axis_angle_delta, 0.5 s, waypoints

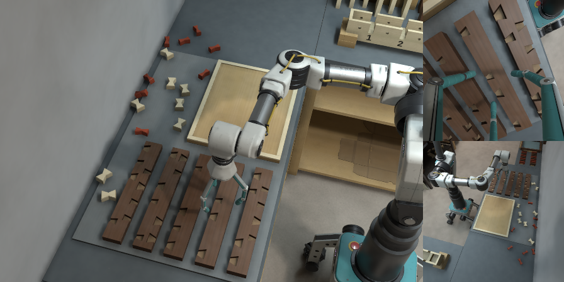R 581 180 865, 0 0 -100, -53 85 0, 96, tips 0 -55 200, 47 27 200, -47 27 200. Base. Camera 393 1073 2259, 15 -61 -78, -96 -27 2

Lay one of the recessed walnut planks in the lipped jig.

position: 0.0 0.0 -1.8; rotation: 0.06 0.01 -1.00 2.5; gripper: 9.6; thumb: 0.0 -0.1 0.0; index: 0.0 0.0 0.0; middle: 0.0 0.0 0.0
base: 0.0 0.0 0.0
